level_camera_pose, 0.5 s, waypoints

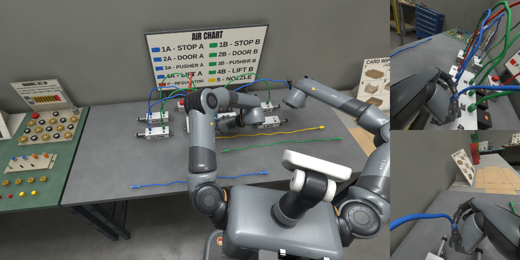R 467 749 805, -20 74 64, 98 16 12, 1, tips 17 33 108, 25 57 109, 6 45 63, -14 44 55. L 89 794 713, -34 60 73, 82 -19 54, 1, tips 17 -33 108, 25 -56 109, 6 -46 63, -14 -43 56. Base. Camera 854, -2 77 64, 100 3 0
R617687451480574564598516512001t500500500i500500500m500500500r500500500 L522698428466560573582481554001t500500500i500500500m500500500r500500500 B500500500

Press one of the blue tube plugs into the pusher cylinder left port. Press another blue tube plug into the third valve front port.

R617687451480574564598516512000t503511495i499489492 L523699427468566568582483555000t504484493i499517486m500500499r500501501
